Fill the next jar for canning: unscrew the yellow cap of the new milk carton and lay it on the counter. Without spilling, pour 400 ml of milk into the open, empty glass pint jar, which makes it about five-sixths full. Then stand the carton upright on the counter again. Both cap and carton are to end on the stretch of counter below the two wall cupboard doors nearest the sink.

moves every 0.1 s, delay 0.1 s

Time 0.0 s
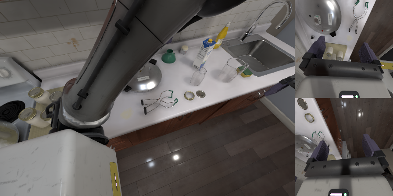C558 R596570281500600500530500405094e567538205 L516566363500600500530500405094e514499284 E572558

hold
R499501495 L505501500501501499500
R498503487 L513503500503502498500
R498505479 L519504500504502497500
R497507475 L521504501504502496500
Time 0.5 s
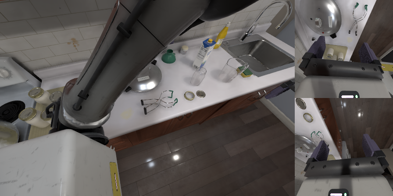C558 R596571277500600500530500405094e568537202 L519566363502600503528502404094e515500283 E572558

R496510466 L525504501505503495500
R495513453 L531505501506504495500e504503494
R494515441 L544508501508506493500e506505493
R492516437 L557511502511508490500e510509492
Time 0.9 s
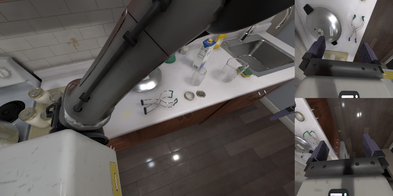C558 R594576260500600500530500405094e575537184 L531568364509599510524508403094e517502281 E572558

R491517436 L567513502514509488500e514513491
R492518435 L573513501515509487500e515515493
R492518434 L575513501515510487500e516517496
R492517435 L576512502515510487500e516518500
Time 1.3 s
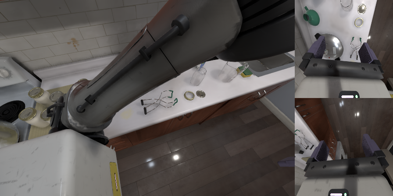C558 R590583233500600501530501405094e577540156 L560574365528592527514524404094e522507278 E572558

R493516439 L576512502516510486500e516519504
R493515444 L576512501516510486500e516521508
R494512456 L576512501515510486500e516524512
R497508471 L576511501515510486500
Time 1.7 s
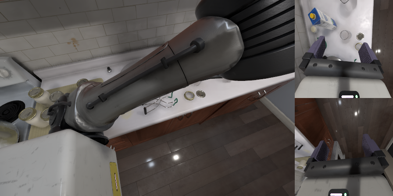C558 R587590208500600501530501405094e572545130 L592579365550577540506542410094e529515279 E572558

R498505481 L575510502516510486500e523539513
R499504484 L575510501516510486500e526550511
R499503488 L571511499515509487500e524556512
L565510501513508488500e520560516
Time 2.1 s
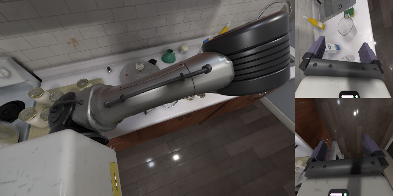C558 R586592200500600500530500405094e569548120 L624584365569556546504560420094e539532285 E572558

R500500499 L551507500511507491500e513551516
R500500500 L533505499507505494500
L521502499505503496500
L518502501504503496500
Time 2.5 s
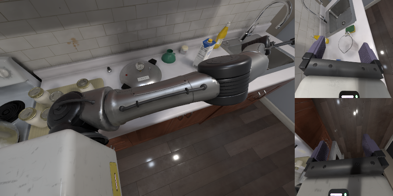C558 R586592199500600500530500405094e568548119 L643587365578542546505569428094e545552291 E572558

L518502501504503496500
L517502501504502497500
L513501500
L507501500501501499500
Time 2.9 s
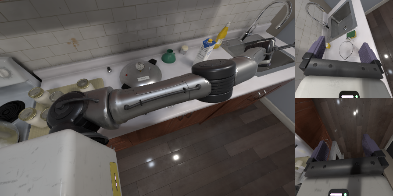C558 R586592199500600500530500405094e568548119 L650588365581536546506573432094e545560298 E572558

hold
hold
hold
hold
L498500502501499500500
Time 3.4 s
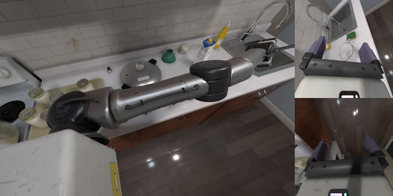C558 R586592199500600500530500405094e568548119 L651588365582535545506573432094e545563300 E572558

L497500506503498500500
L495499510505498501500
L493498515507497501500
L491496518509495501500
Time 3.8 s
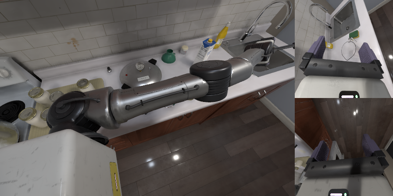C558 R586592199500600500530500405094e568548119 L649588368580533549507577437094e545563300 E572558

L490495521511494502500
L488492523513494502500
L486489526515494501500
L485486526517494501500
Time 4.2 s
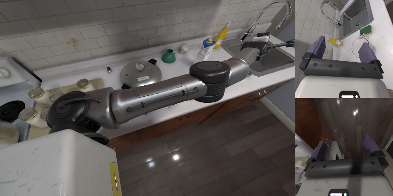C558 R586592199500600500530500405094e568548119 L645585377575526561510587451094e545565301 E572558

L484483527520493502500
L483478526522493502500e501509500
L483473523524494501500e501509500
L484468519526496501500e501508500
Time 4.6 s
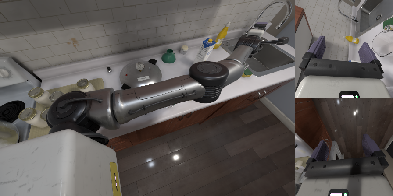C558 R586592199500600500530500405094e568548119 L638577389568507573511597480094e545567302 E572558

L485465515528497502500e500510500
L488462509529499503500e500510501
L491461502531500503500e500508502
L494460494532502504500e500509502
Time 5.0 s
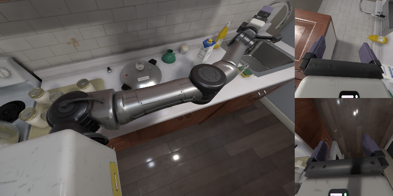C558 R586592199500600500530500405094e568548119 L632561394567479572507597522094e544571302 E572558

L498460487533504505500e499510503
L502462480534506507500e498511504
L506467475535507509500e497509507
L509473469535507511500e498509508
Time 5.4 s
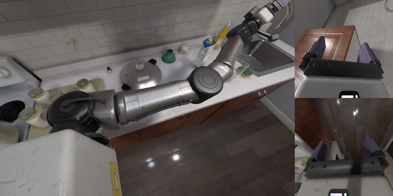C558 R586592199500600500530500405094e568548119 L632545388574455550502576565094e544574303 E572558

L513481466535507512500e496509510
L515491464536508513500e494509514
L516501463537508514500e494508516
L516512463537508516500e494508515
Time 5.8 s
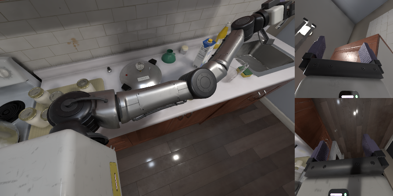C558 R586592199500600500530500405094e568548119 L638538373587452516501533594094e543578308 E572558

L516522464536508516500e493508516
L514529467536508516500e492507516
L512535469535508517500e494506516
L508533472534508517500e493504512
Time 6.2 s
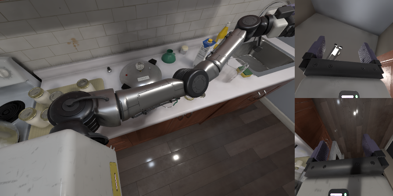C558 R586592199500600500530500405094e568548119 L644548358596475485510481598094e540581314 E572558

L506528475533507516500e494501510
L504517478531505513500e497498507
L503507478531503511500e499497504
L503497477530502509500e500494502
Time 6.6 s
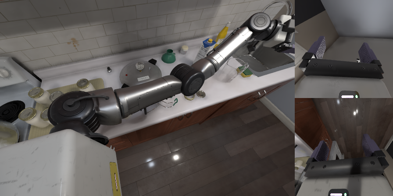C558 R586592199500600500530500405094e568548119 L647558347596507473526443578094e538582318 E572558

L504492475530501508500e500492503
L504489475529501506500e499492501
L503489473529501505500e501493499
L504493471528501505500e501494498
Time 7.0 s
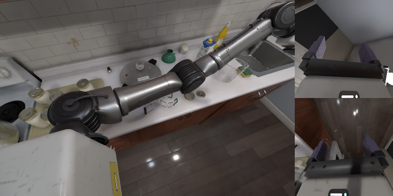C558 R586592199500600500530500405094e568548119 L648555337594528479535418546094e538580319 E572558

L504497470528501505500e501494499
L503499471527501505500e500494500
L503503472526501504500e499496501
L502507472526501504500e501497500
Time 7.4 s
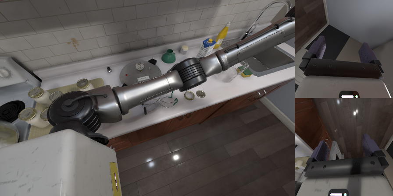C558 R586592199500600500530500405094e568548119 L650554324591541493541409509094e538577318 E572558

L502510472525501504500e500498500
L501513474524502504500e501498500
L500514477522502504500e500497501
L500516478521502504500e499496502
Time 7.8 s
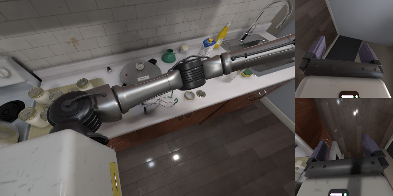C558 R586592199500600500530500405094e568548119 L650558313589546507546415475094e538576318 E572558

L500519480521502504500e499498501
L499520482520502504500e500497501
L498521483518502504500e500498501
L498521486517502504500e500499500
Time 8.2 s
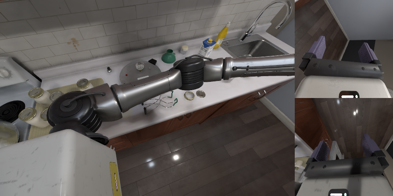C558 R586592199500600500530500405094e568548119 L650566304586546519549429450094e538575319 E572558

L498521488516502504500e500499500
L497521490515502503500e499500502
L496520492513502503500e500498502
L497518493512502503500e498499502
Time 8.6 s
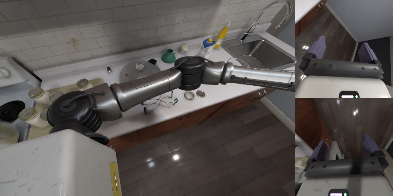C558 R586592199500600500530500405094e568548119 L649576299585545528551445433094e538575319 E572558

L497517494511502503500e498500502
L497517495509502502500e499500502
L497514496508502502500e499498502
L498512497507501502500e500500500
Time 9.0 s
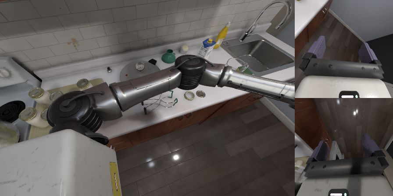C558 R586592199500600500530500405094e568548119 L648583297584543532550458424094e537575320 E572558

L498510498506501502500
L498508498504501501500
L498506499503500501500e499499501
Le500497500
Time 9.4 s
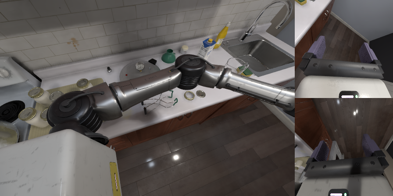C558 R586592199500600500530500405094e568548119 L647587296584542534550465421094e537575320 E572558

L500501500
hold
hold
hold
B501500501
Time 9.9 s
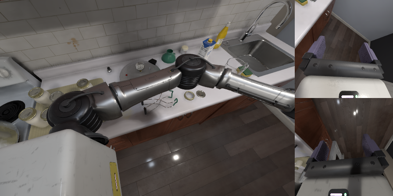C558 R586592199500600500530500405094e568548119 L647587296583543535550466421094e537575320 E572558

B504500507
B508500515
B512500524
B517500532
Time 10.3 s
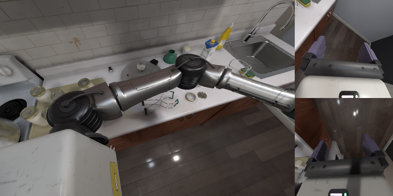C558 R586592199500600500530500405094e567548118 L647587296583543535551466421094e538574319 E572558

B522499539
B527499546
L501499500 B531498554
B536495561
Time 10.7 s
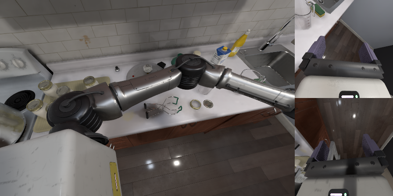C558 R586592199500600500530500405094e564548117 L647587296584543535550466421094e538574318 E572558

B539493566
B543492570
B545489575
B547484579
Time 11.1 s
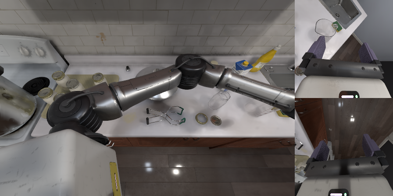C558 R586592199500600500530500405094e563548116 L647587296584543535550466420094e538574318 E572558

B548481581
B549478583
B549474584
B547471584
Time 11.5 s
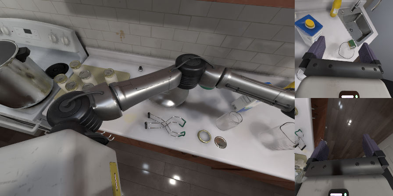C558 R586592199500600500530500405094e562548117 L647587296584542535550466420094e538575319 E572558

B544469583
B541467582
B537466580
B533466576
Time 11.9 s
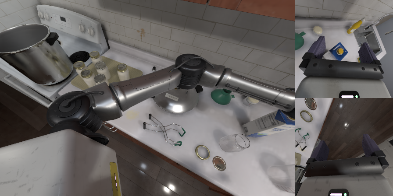C558 R586592199500600500530500405094e563548118 L647587296584542535550466420094e538575319 E572558

B529466572
B525468567
B521470561
B517473555
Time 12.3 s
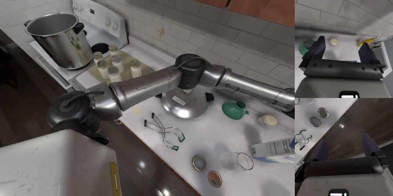C558 R586592199500600500530500405094e564548118 L647587296584542535550466420094e538574320 E572558

B513476549
B510479541
B508483534
B506487526
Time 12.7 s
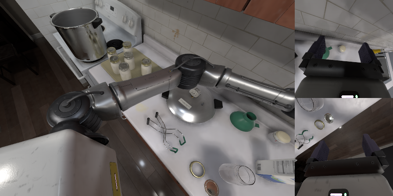C558 R586592199500600500530500405094e566548119 L647587296584543535550466420094e538574320 E572558

B503491517
B502496508
hold
hold
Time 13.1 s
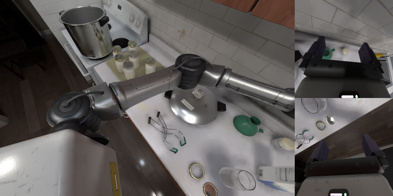C558 R586592199500600500530500405094e568548119 L647587296583543535550466421094e537574320 E572558

hold
hold
hold
hold
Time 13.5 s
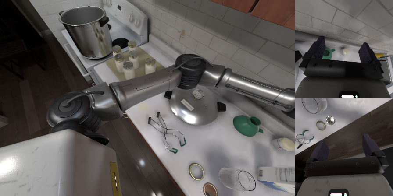C558 R586592199500600500530500405094e568548119 L647587296583543535550466421094e537574320 E572558

hold
E498500
E484499
E460496
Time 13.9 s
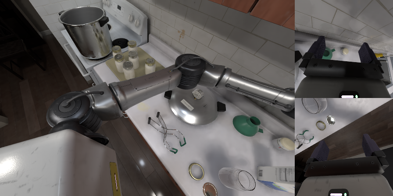C558 R586592200500600500530500405094e569548120 L646587297583543535551466421094e537574320 E572558

E429494
E398491
E371489
E352487
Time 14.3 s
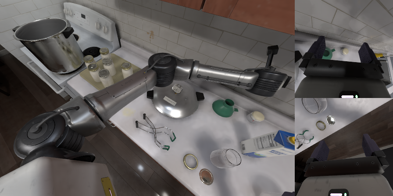C557 R591593227500600500558500418094e599549145 L619588338569543559573466440094e508575327 E554556

E341486
E339485
E345486
E360488
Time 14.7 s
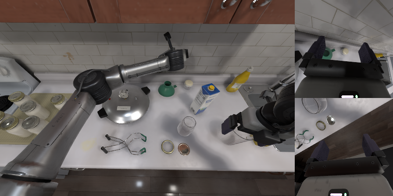C553 R573594283500600500596500472094e630550224 L526589387517543589594466498094e446576310 E516553

E384490
E414492
E448495
hold
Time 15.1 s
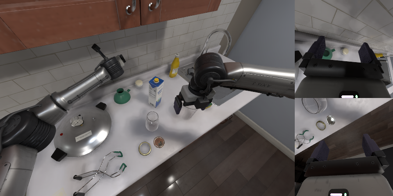C551 R539595310500600500598500520094e617551285 L449590380473543587584466542094e414577274 E488551

hold
hold
hold
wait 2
L507504494501507502500
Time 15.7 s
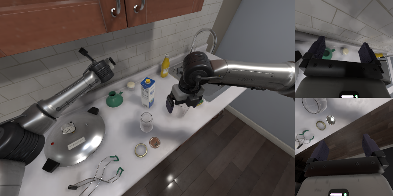C550 R535595312500600500597500526094e614551291 L440590377469543585582466547094e412577269 E485550

L514509486503514505500
L520514480504519507500
L524516477505523507500
L527517476506525508500e475511483
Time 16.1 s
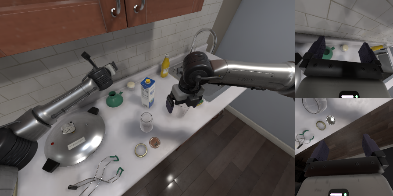C550 R535595312500600500597500526094e614551291 L446593372481538591590470531094e405580265 E485550

L529519475505525508500e479509485
L532520476505524508500e485510488
L534522477505524508500e490512491
L537523479505523507500e496511495
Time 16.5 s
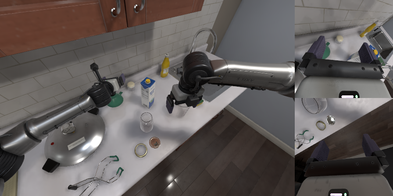C550 R535595312500600500597500526094e614551291 L458601362511530595598481495094e396585259 E485550

L538525481505522507500
L541526482504522507500
L541526482504521507500
L533521485504517505500
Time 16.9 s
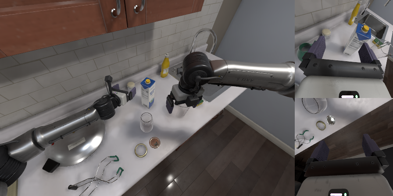C550 R535595312500600500597500526094e614551291 L474612353539526588592493462094e396591258 E485550

L524516489503513504500
L513509495
L504503499500502501500
L500500500
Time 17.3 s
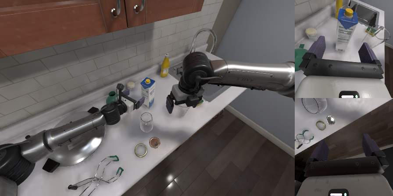C550 R535595312500600500597500526094e614551291 L485619348553525581584500445094e399594259 E485550

hold
R500500500500501500497 L501501501
R499500501500504500500 L506504508
R497500502500509500500 L513507516
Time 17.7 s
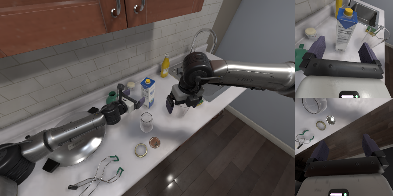C550 R535595312500600500597500525094e614551291 L485619349553526581583500445094e399594259 E485550

R496500503500512500500 L520509522
R495500504500515500497 L523511526
R493500505500521500500 L522513527
R490500507500529500497 L520514527
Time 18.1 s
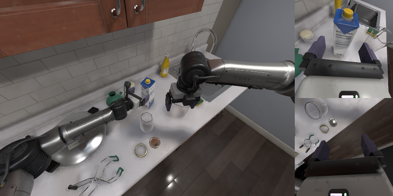C550 R533595314500600500600500509088e612551292 L493623357553526581583500445094e409597265 E485550

R487501509500537500500e487493505 L517516524
R486501510500542500497e485491505 L515517522
R485500510501545500500e484491505 L512518519
R485500510501544500497e484492505 L509516515500500500497
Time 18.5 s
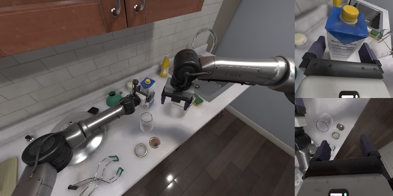C550 R528595317500600499591500458082e606548294 L501629368553526581583500445094e424600270 E485550

R490500507500528501500 L505510508
R497500502500510501497
L500501500
R500500500500500500497 L500501500500500500497
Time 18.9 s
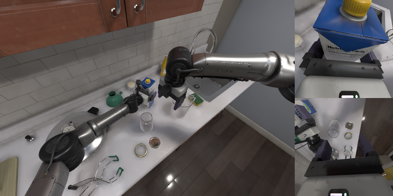C550 R524595320500600500566500425076e602546296 L503633372554526580583500445091e431603271 E485550

R500500500
R500500500500500500497 L500500500500500500497
hold
R500500500500500500497 L500500500500500500497
